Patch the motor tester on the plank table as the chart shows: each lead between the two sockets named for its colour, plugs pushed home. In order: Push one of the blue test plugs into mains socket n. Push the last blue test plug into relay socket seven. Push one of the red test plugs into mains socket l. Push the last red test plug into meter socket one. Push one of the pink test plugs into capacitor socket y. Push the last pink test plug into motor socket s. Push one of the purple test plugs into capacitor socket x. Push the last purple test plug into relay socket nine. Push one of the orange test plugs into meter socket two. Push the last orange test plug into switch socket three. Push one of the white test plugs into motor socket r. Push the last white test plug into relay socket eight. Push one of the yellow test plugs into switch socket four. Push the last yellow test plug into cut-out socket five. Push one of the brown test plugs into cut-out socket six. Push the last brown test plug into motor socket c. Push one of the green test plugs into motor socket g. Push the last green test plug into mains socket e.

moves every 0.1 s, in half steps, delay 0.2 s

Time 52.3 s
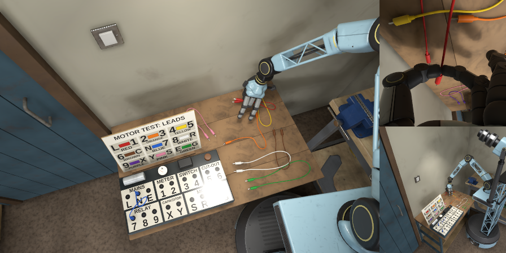C565 R560774414472596494496492400000t500485658i530594677m500506661r470595676e633618368

R509404488i500501500m500493496r500501500
R510384485i500502499
R509374483t500505498i500501500m500492495
R510370482t500505497m500491494e519420430
R511370484t500506497m500490494r500499500
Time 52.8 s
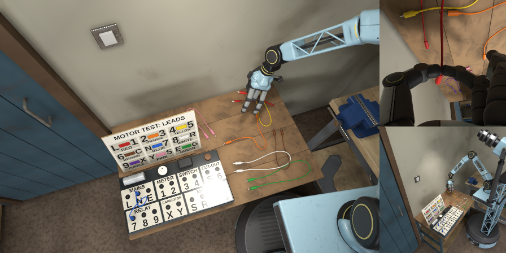C565 R562750411472596495495493400000t500485658i530595676m500506661r470595676e637603358

R509370483i500499500m500489493
R509370483t500507496
R511370484
R510372485
R510376485m500488493
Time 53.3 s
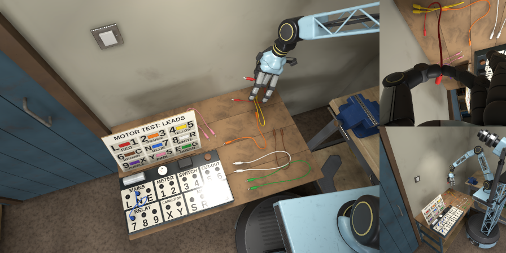C565 R564715406472596495495493400000t500485658i530594676m500506661r470594676e642582338

R508388486e497458437
R505406490e492466449
R502428496
R502448499
R500460500
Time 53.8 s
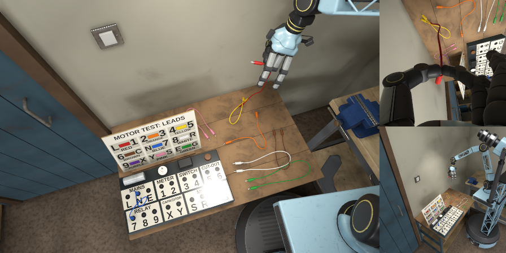C565 R566685402472596495495493400000t500485658i530595676m500506661r470594676e642569319

R500464500
R500460500
R500450500t500506497m500490494
R500440500t500504498m500493496
R500436500i500503499r500503499
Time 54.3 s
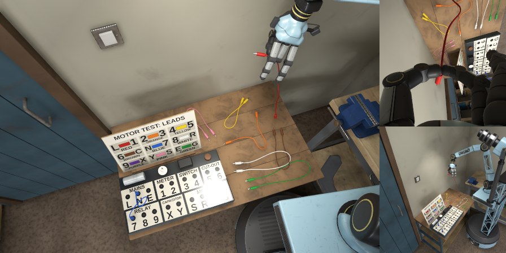C565 R567673402472596494495493400000t500485658i530595676m500506661r470594676e642566313

R500432500i500505498r500505498
R500432500
R500430500t500505497i500501500m500491494r500501500
R500430500t500506497i500498501r500498501
R499432498i500497501m500490494r500497501
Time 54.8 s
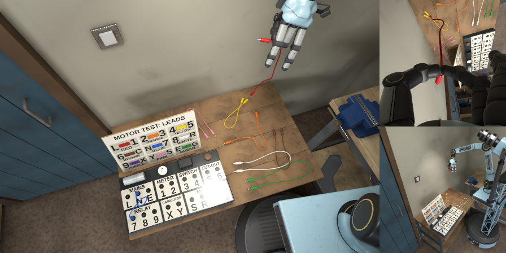C565 R567655402472596494495493400000t500485658i530599674m500506662r470599675e640563307

R500436500t500507496i500497501m500489493
R500448500i500498501m500488492r500498501
R500464500
R500480500
hold
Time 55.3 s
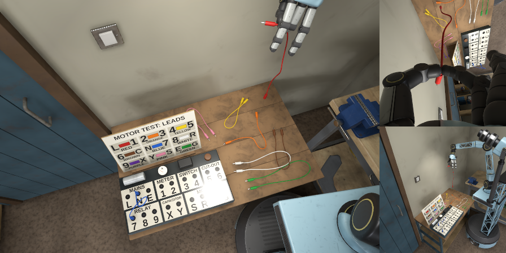C565 R567638402472596494495493400000t500485658i530596676m500506661r470596676e638561303

Ri500499500
Rt500506497m500490494r500499500
Rt500504498m500493496
Ri500503499r500503499
Ri500505498r500505497
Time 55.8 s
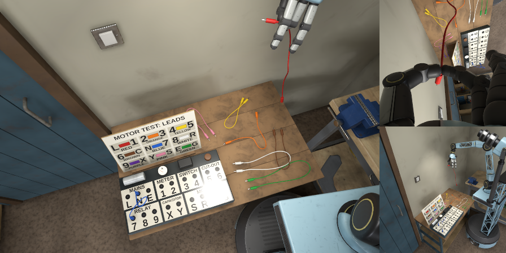C565 R567637402472596494496493400000t500485658i530594676m500506661r470594677e638561303

R500502500i500506497r500506497
Ri500505498r500505497
Ri500504498
hold
hold
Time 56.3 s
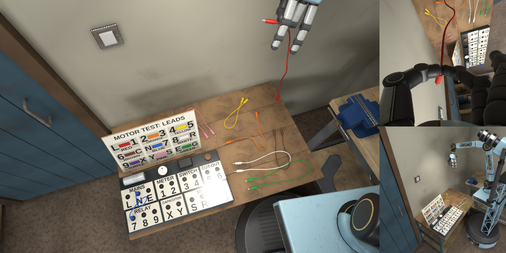C565 R566637402472596494495493400000t500485658i530601673m500506662r470600673e638561303

Rr500501500
hold
hold
hold
hold
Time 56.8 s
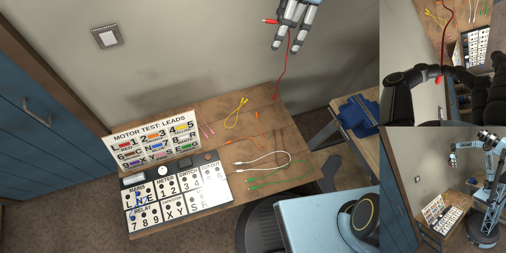C565 R566637402472596494495493400000t500485658i530602673m500506662r470602673e638561303

hold
hold
hold
hold
hold
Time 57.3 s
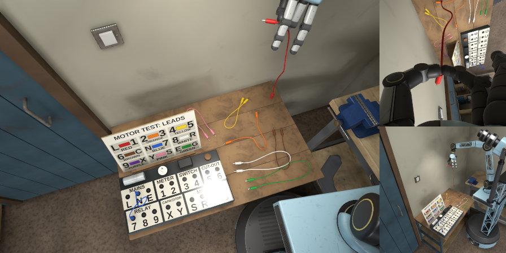C565 R566637402472596494495493400000t500485658i530602673m500506662r470602673e638561303

hold
hold
hold
hold
hold
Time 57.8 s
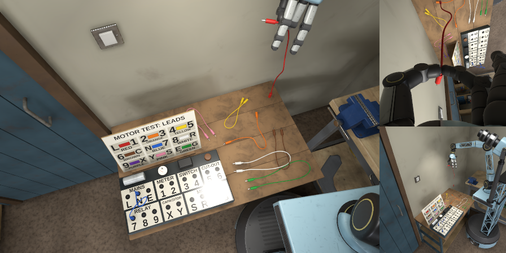C565 R566637402472596494495493400000t500485658i530602673m500506662r470602673e638561303

hold
hold
hold
hold
hold
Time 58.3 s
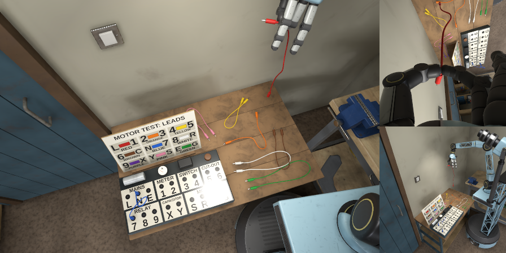C565 R566637402472596494495493400000t500485658i530602673m500506662r470602673e638561303

hold
hold
hold
hold
hold
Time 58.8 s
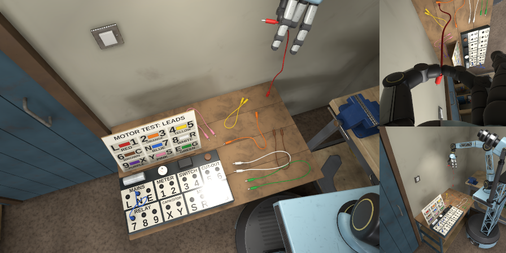C565 R566637402472596494495493400000t500485658i530602673m500506662r470602673e638561303

hold
hold
hold
hold
hold
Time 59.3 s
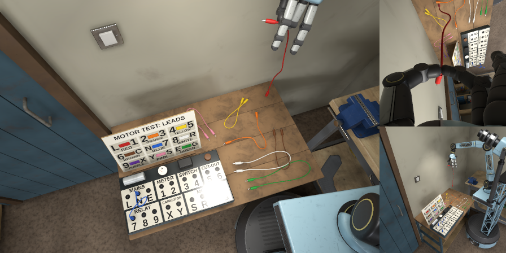C565 R566637402472596494495493400000t500485658i530602673m500506662r470602673e638561303

hold
hold
hold
hold
hold
hold
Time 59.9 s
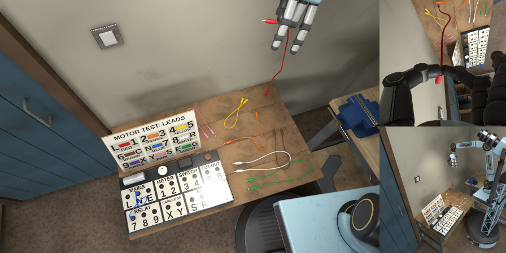C565 R566637402472596494495493400000t500485658i530602673m500506662r470602673e638561303

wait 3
R500498500499502498500
R499496503498504497500
R499496503500506496500
R499496503500506496500
R500494500500508496500
